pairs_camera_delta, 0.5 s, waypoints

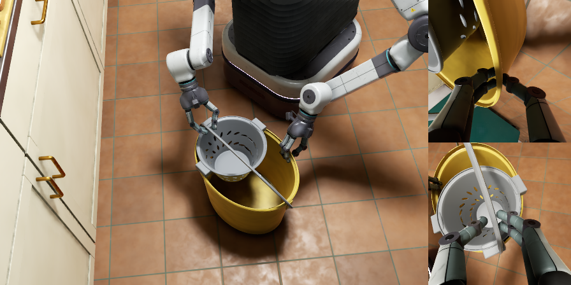R -30 -45 1542, 32 86 40, -93 37 -5, 16, tips 0 -30 146, 12 3 146, -12 4 146. L 255 47 1576, -26 83 50, 86 -4 51, 1, tips 0 8 145, 12 -10 147, -12 -10 147. Camera 1645, -5 -53 -85

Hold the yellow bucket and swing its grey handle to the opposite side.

R: position x=+7 y=+26 z=-1 rotation rx=+7.1 ry=+15.8 rz=+5.1 grip=+63 thumb thumb_x=+0 thumb_y=-24 thumb_z=+0 index index_x=+0 index_y=+39 index_z=+1 middle middle_x=+0 middle_y=+38 middle_z=+0 | L: position x=+1 y=+0 z=+1 rotation rx=+0.0 ry=+0.1 rz=-0.1 grip=-1 thumb thumb_x=+0 thumb_y=-2 thumb_z=-1 index index_x=+0 index_y=+6 index_z=-3 middle middle_x=+0 middle_y=+4 middle_z=-2
